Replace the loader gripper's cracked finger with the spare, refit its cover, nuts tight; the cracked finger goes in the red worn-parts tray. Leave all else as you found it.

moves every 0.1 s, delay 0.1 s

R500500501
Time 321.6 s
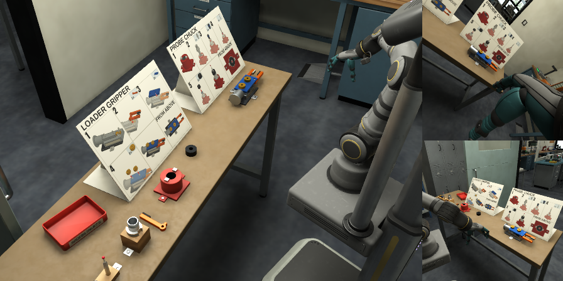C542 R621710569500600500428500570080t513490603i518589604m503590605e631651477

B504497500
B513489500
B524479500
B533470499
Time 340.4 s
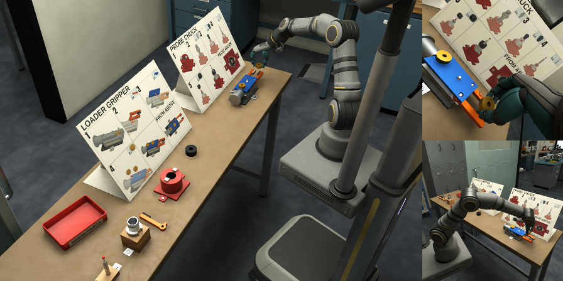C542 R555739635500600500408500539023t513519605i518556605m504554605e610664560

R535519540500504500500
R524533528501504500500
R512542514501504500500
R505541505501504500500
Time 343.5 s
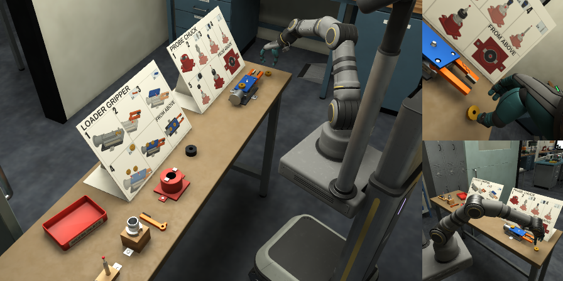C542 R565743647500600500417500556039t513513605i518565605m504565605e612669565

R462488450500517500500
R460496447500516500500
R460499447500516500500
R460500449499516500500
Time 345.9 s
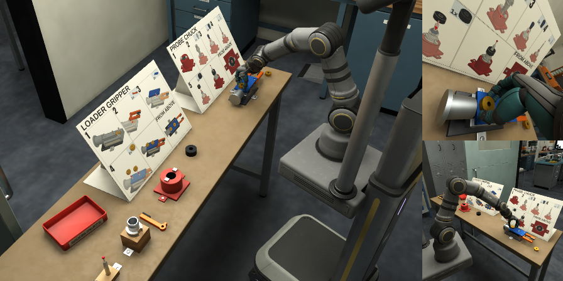C542 R534747606500600500454500589028t513518605i518559606m504559605e590656534

Ri500494500m500495500
Ri500499500m500495500
R501500500500499500500m500494500
R501501500499490500500t500503499i499497499m500499499
R501501500499480500500t500510498i499491498m500497498
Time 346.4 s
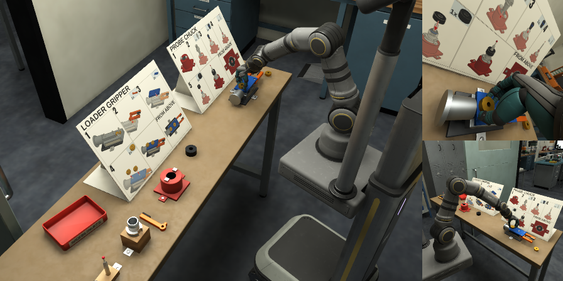C542 R534747606500600500454500589025t513517605i518556606m503553606e590656534

R501501500500471500500t501517496i499487496m500495497
R500500500500467500500t501521494i499484494m500493497e531502530
R500500500500464500500t501519495
R500499500500463500500
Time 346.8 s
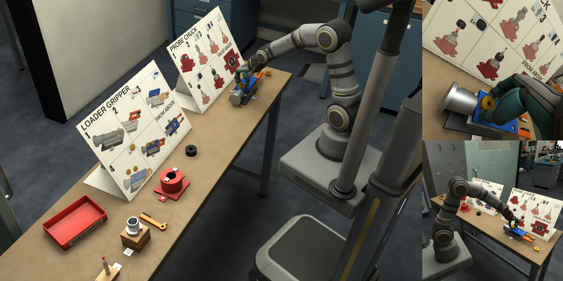C542 R534747606501600500431500572021t513520604i517555606m503552605e598656542

R500499501500462501500i500484495
R500499501500462501500
R500499501499465501500
R500499501499468501500
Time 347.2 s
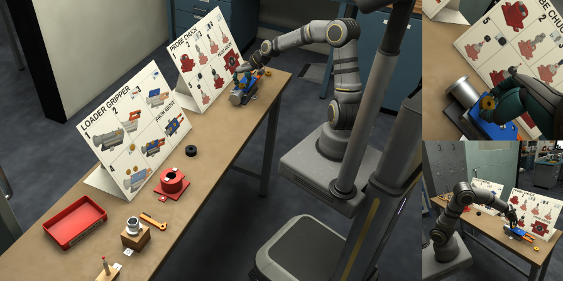C542 R534747606501600500406501535020t513520604i518554606m503552604e608660554

R500499501500478501500
Rt500519494m501496498
R501499501500496500500
hold
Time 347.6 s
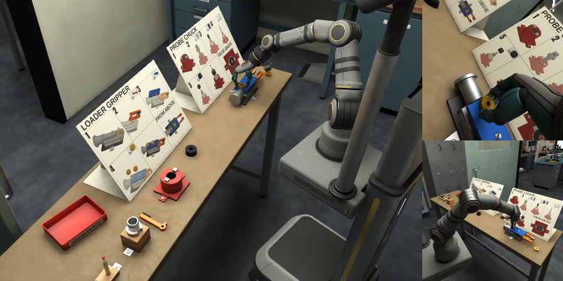C542 R533747606500600500400500506020t514520604i518554606m503551604e612665561

hold
Rt499515496i499487496m500496499
R499499501t500506499i500495499m500498500
R494500500t500499500i500501500m500501500
R489500501t500499500i500501500
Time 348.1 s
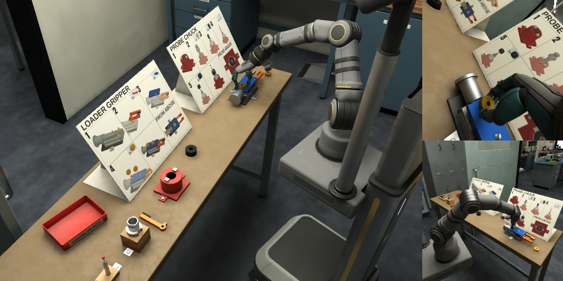C542 R534747606500600500400500505021t514520604i518555606m503552605e612665561

R487500506500501500500t500499500i500502500m500503500
R487500512500502500500t500501499i500503500m500503500
R485500513500503500500t499503499i500506500m500507500
R482500509500503500500t498502499i500510499m500510500
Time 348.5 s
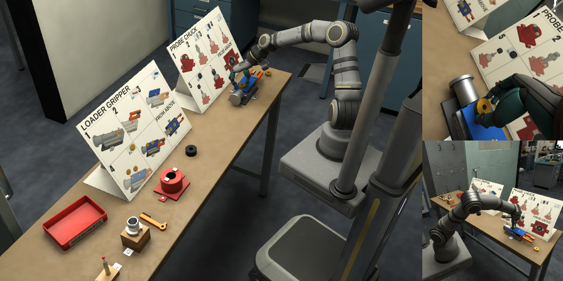C542 R531747608500600500400500506034t515509605i518557606m503555605e610667562

R480500501500503500500t499504499i500508499m500509500
R482500493500503500500t500505500i500504500
R487500486500503500500t502506500
R493499482500503500500t504506500
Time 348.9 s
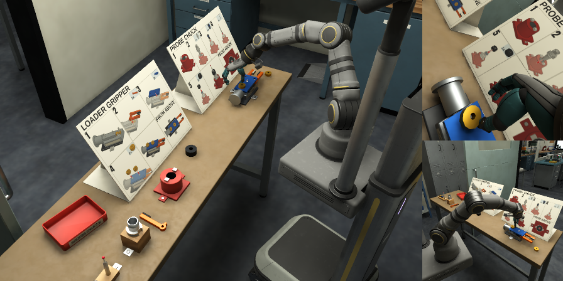C542 R525747610500600500400500510044t509508604i518566605m503565605e606668564

R502500481500503500500t507504501
R510500483499504500500t509500501
R517501490499504500500t508496502
R520501498t506491502
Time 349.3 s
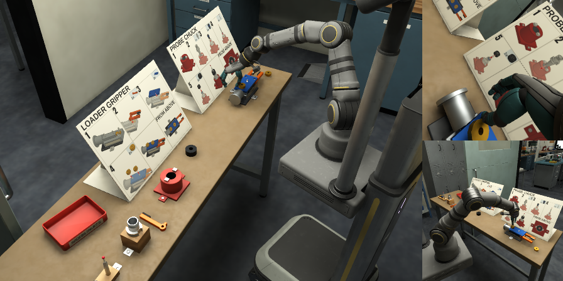C542 R524746604500600500401500513032t511521603i518566606m503565605e606665560

R518501507500503500500t502488501
R514501514500503500500t498487501
R506501519500503500500t495489500
R499500521500503500500t492493500
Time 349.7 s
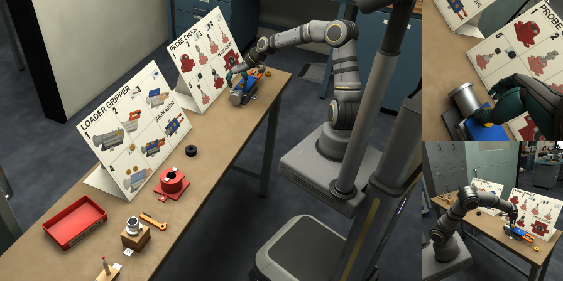C542 R530747605500600500401500517040t522513605i518566606m503565605e609663558

R491500517500503500500t491498500
R484500511500503500500t491503500
R482500502500503501500t493507500
R482499495500503501500t496510500
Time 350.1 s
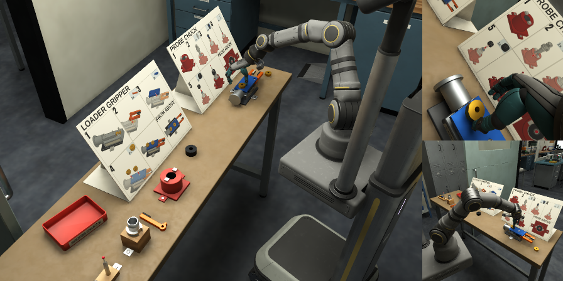C542 R528747611501600500402501521052t513501604i518566606m503565605e606666561

R487499487500503500500t500511500
R493499482500503500500t504511500
R502500481500503500500t508508500
R509500482499503500500t511503501
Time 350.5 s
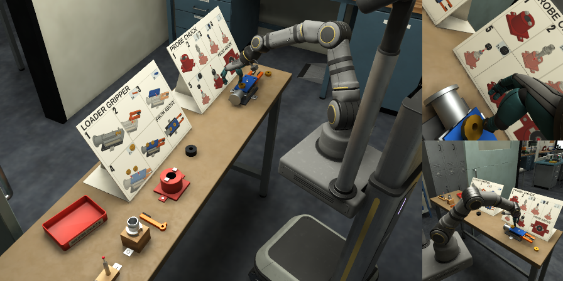C542 R524746609500600501403500524040t503513603i518566606m503565605e604665559

R516501489499504500500t511496501
R519501497499504500500t509490502
R519502507t505486502
R515501515500503500500t500484502
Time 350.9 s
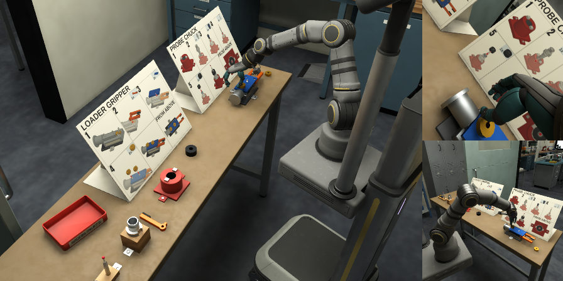C542 R527746604500600500404500528029t517523603i518566606m503565605e606662556

R508501519500503500500t495486501
R500501521500503500500t493490500
R491500517500503500500t492497500
R484500511500503500500t491503500
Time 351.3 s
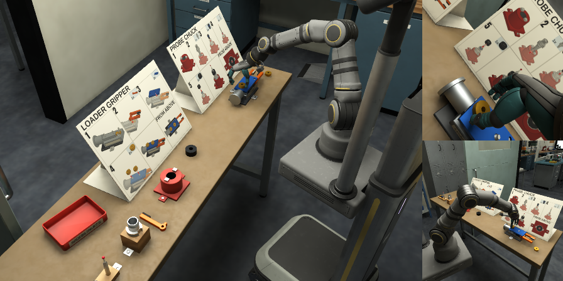C542 R530746609500600500405500531050t521503604i518566606m503565605e607663557

R481500502500503500500t491508500
R481500495500503500500t495511500
R486500487500503500500t500512500
R493500482500503500500t505511500
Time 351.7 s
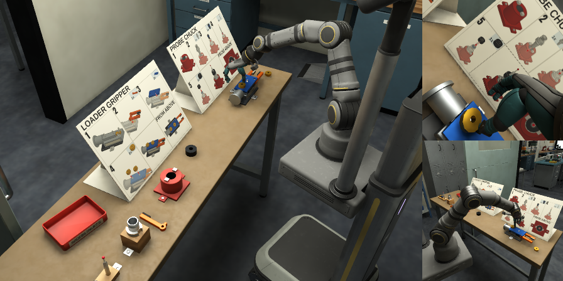C542 R525746611500600500406500535048t504505603i518566606m503565605e602664558

R502500480500503500500t509508501
R509500482500504500500t512502501
R516501489499504500500t512496502
R520502497499504500500t509490502
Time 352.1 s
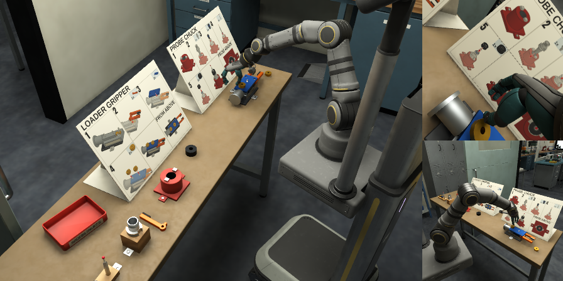C542 R524746606500600501407500537030t509523603i518566606m503565605e602661554

R519502507499503500500t504486502
R515501515500503500500t499485502
R508501519500503500500t494487501
R500500521500503500500t490492500
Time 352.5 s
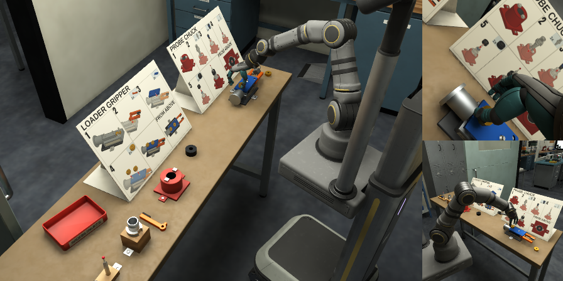C542 R530746606500600500409500541040t524513604i518566606m503565605e605660553

R491500517500503500500t489499500
R484500511500503500500t490505500
R482500502500503500500t494509500
R482500496500503500500t498512500
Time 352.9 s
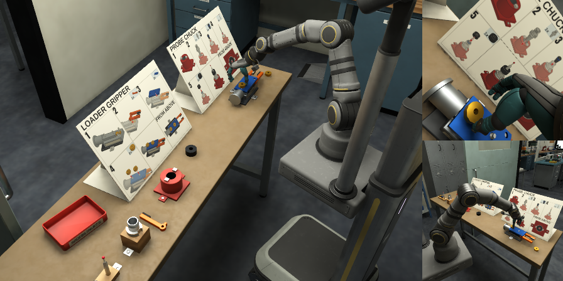C542 R529746612500600500411500545053t511500604i518566606m503565605e603662555

R487499494t503512500
Rt507511500
R497500496t509507500
Rt509503501
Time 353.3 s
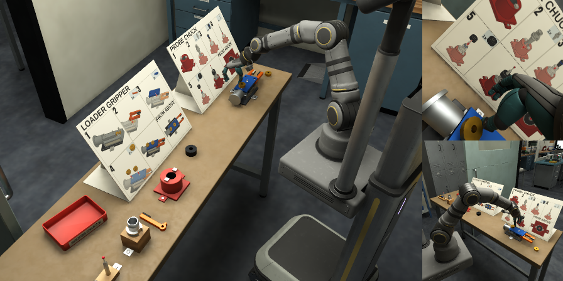C542 R524746612500600500412500547039t507514603i518566606m503565605e599662555

Rt508500501
Rt505498501
R500500494500502500500t503497501
R501500488500503500500t501496501
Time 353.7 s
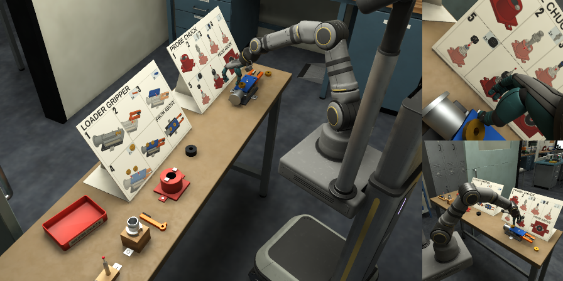C542 R524746611500600500412500547037t515516604i518566606m503565605e599662554

R505500484500504500500t501495500
R511500486500504500500t500493500
R517500492500504500500t499492500
R520500500500504500500t498491500
